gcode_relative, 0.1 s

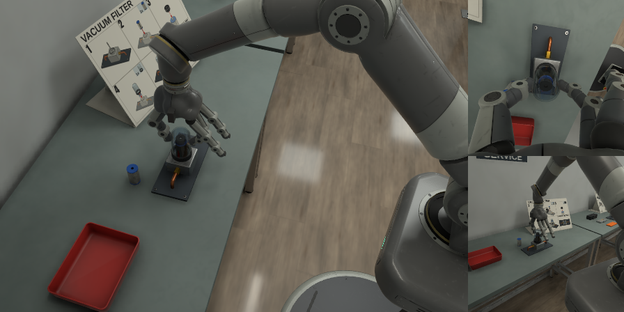R 700 0 123, 0 0 -100, -95 -33 0, 43, tips 0 -34 175, 30 113 166, 0 32 177, -30 112 167. Camera 277 574 936, 26 -57 -78, -88 -48 5

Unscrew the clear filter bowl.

G91 G1 X0.0 Y0.0 Z0.0 A0.0 B0.1 C11.4 S27.8
M100 (index) 0.0 -2.4 1.7
